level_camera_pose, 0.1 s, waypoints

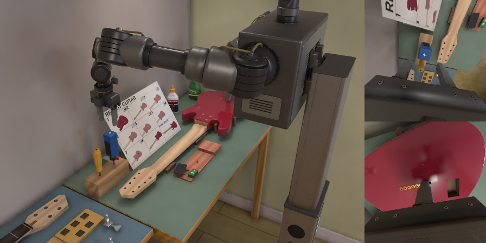R 254 863 1783, -1 100 1, 85 1 -52, 0. L -298 663 1187, 0 100 1, 85 1 -53, 60. Base. Camera 951, -1 49 87, 100 1 0
R564716696499600501585501448000 L426666547500600501585501447060 B500500500

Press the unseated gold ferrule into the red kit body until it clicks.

R564720696500600500586500449000
